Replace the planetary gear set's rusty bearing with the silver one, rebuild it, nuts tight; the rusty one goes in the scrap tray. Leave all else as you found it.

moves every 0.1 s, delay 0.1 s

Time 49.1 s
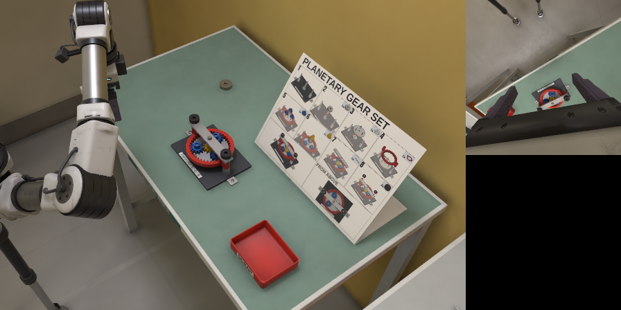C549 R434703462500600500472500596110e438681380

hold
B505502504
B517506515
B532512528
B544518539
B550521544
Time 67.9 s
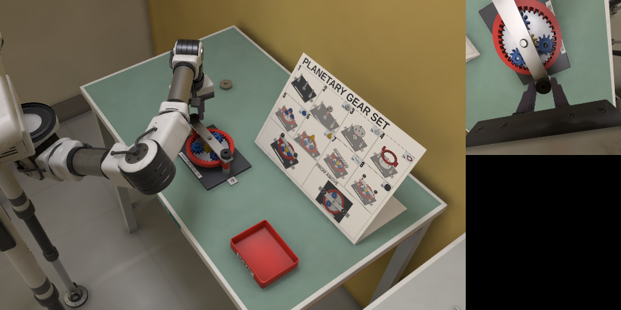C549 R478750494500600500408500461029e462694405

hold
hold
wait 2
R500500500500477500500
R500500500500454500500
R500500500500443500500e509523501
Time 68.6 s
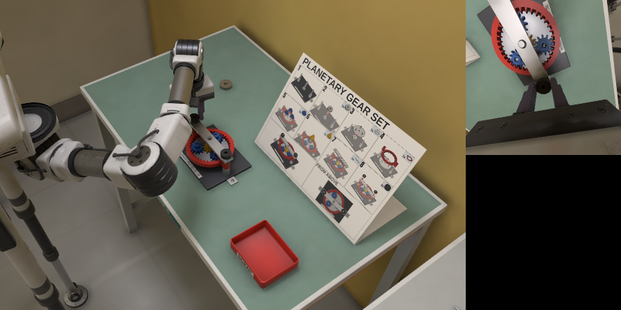C549 R478750494500600500416500446029e464698405

R500500501500443500500
R500500500500443500500
R500500500500443500500
R500500500500443500500e501503501
R500500500500443500500
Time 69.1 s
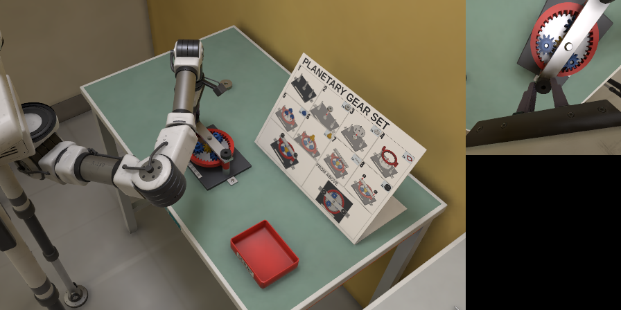C549 R478750494500600500491500400029e467706406

R500500500500443500500e498494500
R500500500500443500500
R500500500500443500500e500499501
R500500500500443500500e499497500
R500500500500443499500
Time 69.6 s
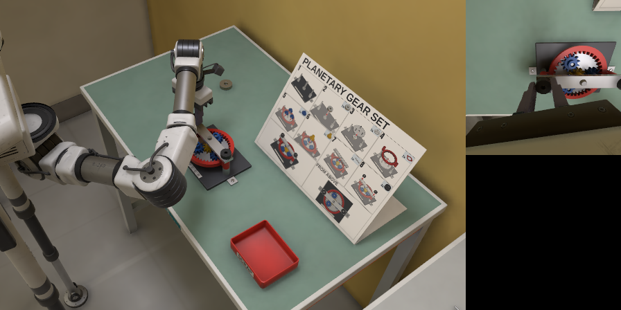C549 R478749494500600500580500440029e467706406

R500500500500443499500e500500500
R500500500500443500500e500499500
R500500500500443499500
R501500500500443499500e499498500
R500500500500443500500e499497499
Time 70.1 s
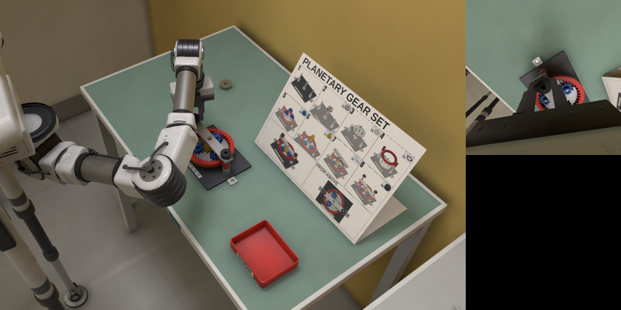C549 R478749494500600500589500545029e467706406

R500500500500443500500e500500500
R500500500500443500500e499498498
R500500500501443500500
R500500500500443500500e499497499
R501500500500443500500e499498498
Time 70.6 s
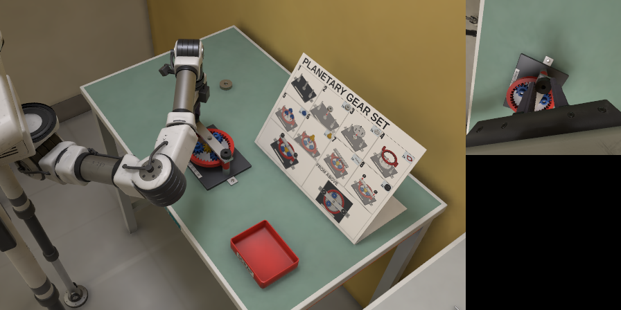C549 R478749494500600500509500600029e467706406

R500500500501443500500e500502499
R500500500500443500500e500501499
R500500500500446500510e500500500
R500500500501460500509
R501500500500476500500
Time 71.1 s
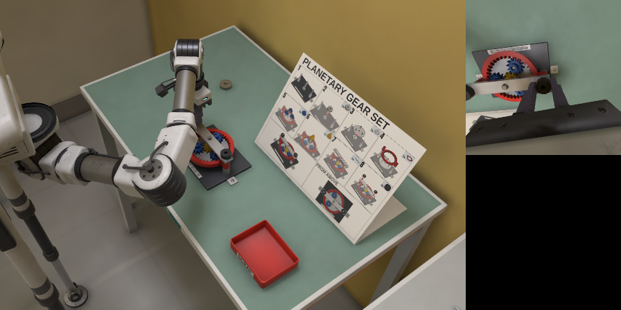C549 R478749494500600500428500569029e466705406

R500500500500492500500
R500500500500506500500
R500500500500526500500
R500500500500544500500
R500500500500554500500
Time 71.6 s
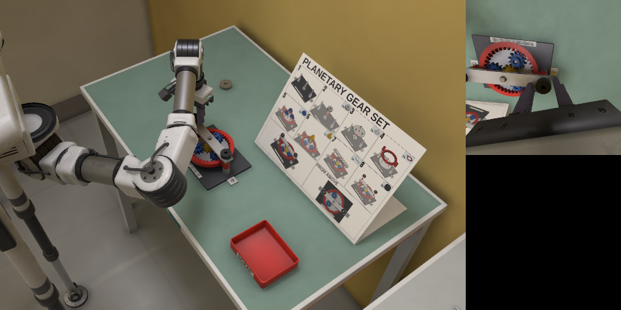C549 R478749494500600500424500565038e467706406

R500500501501556500500
R500500501501557500500
R500500500500557500500
R500500499500556500500e497492500
R500500500500556500500
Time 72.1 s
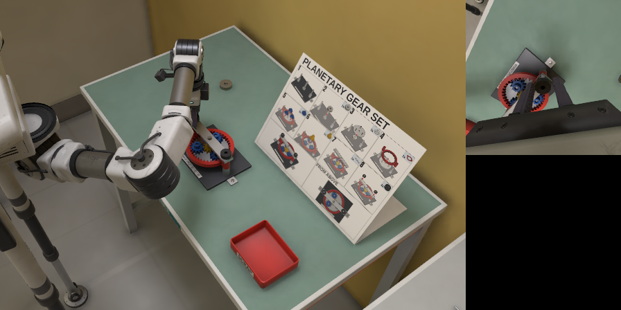C549 R478749494500600500512500599038e463696405

R500500500501556500500e499500498
R500499500500556500500e500501499
R500500500500556500500e502506500
R500500500500556500500e501502500
R500500500500556500500e499498499
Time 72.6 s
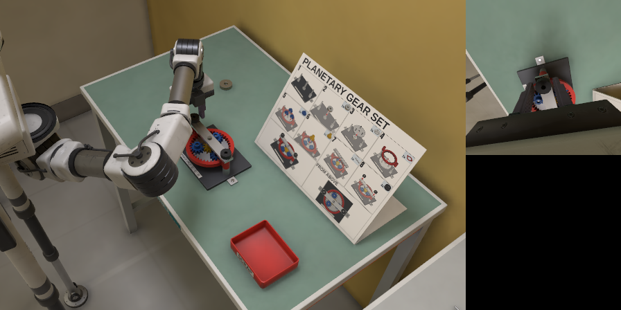C549 R478749494500600500594500534038e463696405

R500500500500556500500e500500500
R500500500500556500500
R500500500500556500500e500501499
R500500500500557500500e500500499
R500501501501556500500e503507500
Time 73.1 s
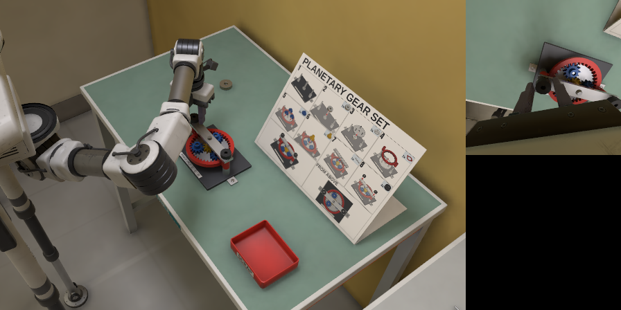C549 R478749494500600499585500448038e462695405

R501500500500556500500e500499500
R500500500500556500500e500500500
R500500500500556500500e499498500
R500500500500556500500e499498500
R500500500500556500500e500500500
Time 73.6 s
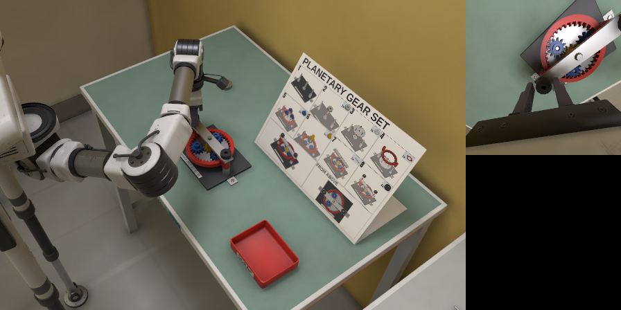C549 R478749494500600500503500400038e463696405

R500500500500556500500e500500500
R500500500500556500500e502504500
R500500500500554500462
R500500500500540501500e497493500
R500500500500524500500
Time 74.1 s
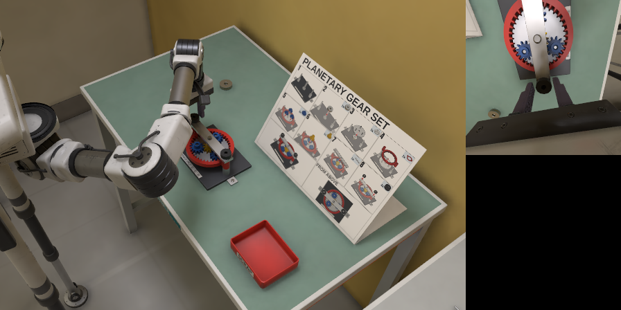C549 R478749494500600500418500443038e463695405

R500500500500511500500
hold
hold
hold
hold
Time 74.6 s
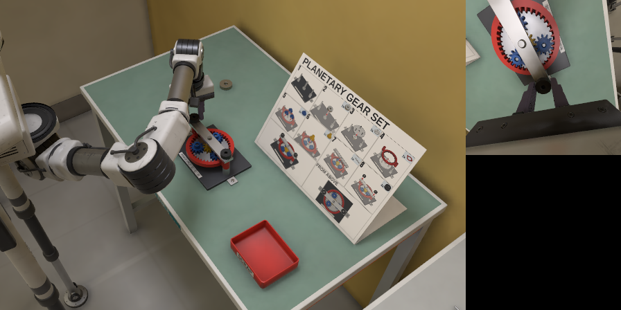C549 R478749494500600500407500463029e462693405

hold
R500500500500477500500
R500500500500455500500
R500500500500444500500e510524501
R501500500500444500500
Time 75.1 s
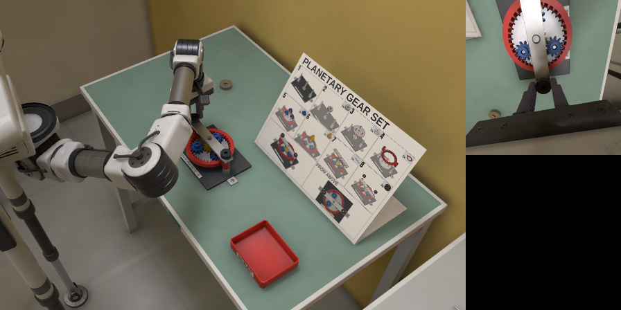C549 R478749494500600500437500422029e464699405

R501500500500443500500
R501499500500443500500
R501499500500443500500e503508501
R501499500500444500500e501502501
R501499500500444500500
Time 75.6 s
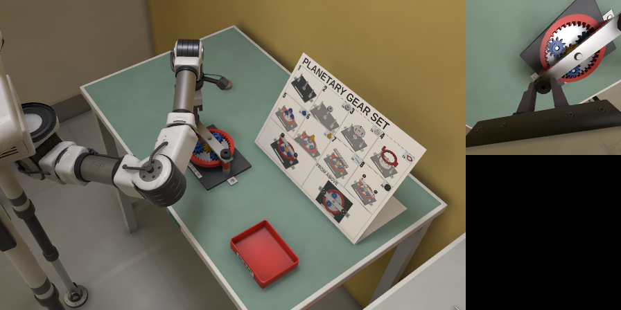C549 R478749494500600500522500403029e466705406

R501499500500443500500e499497500
R501499500500443499500
R501499501500444499500e500500500
R501499501500444500500e499496499
R501499501500443500500
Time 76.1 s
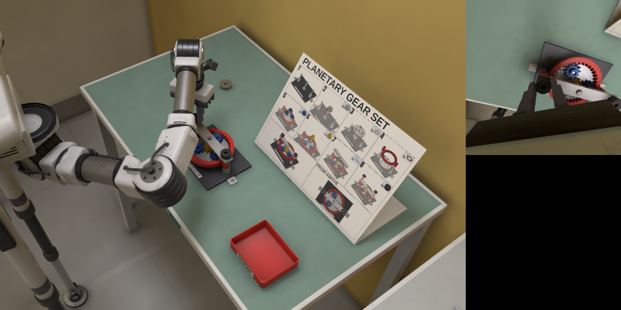C549 R478749494500600500594500466029e467707406

R501499501500443499500e498494498
R501499501501443500500
R500499501500443500500e500500499
R500499501500443499500e499497499
R500499501501444500500
